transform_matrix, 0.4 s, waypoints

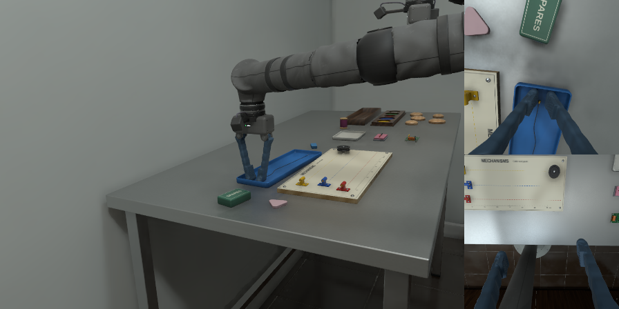R 400 -115 1118, 0 0 -100, 19 -98 0, 124. L 724 181 879, 0 0 -100, 100 -6 0, 14. Camera 254 993 1181, 54 -81 -25, -84 -54 -6
right matrix: 0.981 0.192 0.001 0.400 0.192 -0.981 0.000 -0.115 0.000 0.001 -1.000 1.118; gripper: 0.124
left matrix: 0.059 0.998 -0.001 0.724 0.998 -0.059 -0.002 0.181 -0.002 -0.001 -1.000 0.879; gripper: 0.014

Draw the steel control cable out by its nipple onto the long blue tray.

left matrix: 0.059 0.998 0.000 0.724 0.998 -0.059 -0.001 0.182 -0.001 0.000 -1.000 0.893; gripper: 0.044
